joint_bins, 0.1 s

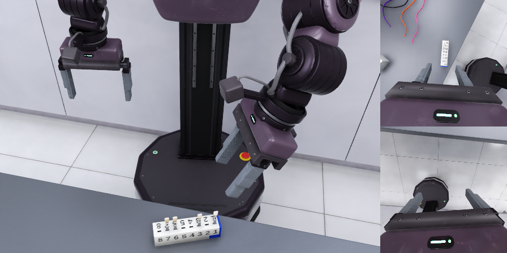R joints 127 53 -120 127 -78 18 160, 388 -215 909, 0 0 -100, 0 -100 0, 110. L joints 116 21 -124 73 -44 39 79, 630 51 946, 10 -43 -90, -98 -22 0, 60. Torso joints 630. Camera 1034 7 1396, -75 -3 -66, -5 100 1

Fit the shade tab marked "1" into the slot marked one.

128 128 128 128 128 128 128 255 130 130 128 129 126 129 128 145 128
